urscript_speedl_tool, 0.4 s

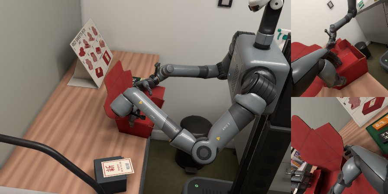R 10 858 1267, -19 17 -97, -92 31 23, 96, tips 17 -24 116, 31 123 113, 6 121 115, -19 121 112. L -3 845 1043, 3 98 18, -26 19 -95, 39, tips 17 -18 123, 26 -75 125, 6 -74 123, -15 -75 121. Base. Camera 931, 3 56 82, 100 -6 0

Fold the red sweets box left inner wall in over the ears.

speedl(in_tool([-0.011, -0.025, 0.005, -0.03, 0.01, -0.02]), a=5) # right
rq_move(0) # right
set_thumb([0.000, -0.006, -0.006]) # right
set_index([0.000, 0.004, -0.005]) # right
set_middle([0.000, 0.013, -0.011]) # right
set_ring([-0.002, 0.013, -0.012]) # right
speedl(in_tool([0.000, 0.000, 0.000, 0.00, 0.00, 0.00]), a=5) # left
rq_move(143) # left
set_thumb([0.000, 0.000, 0.000]) # left
set_index([0.000, 0.000, 0.000]) # left
set_middle([0.000, -0.003, 0.002]) # left
set_ring([0.000, 0.000, 0.000]) # left
set_base([0.000, 0.000, 0.000])
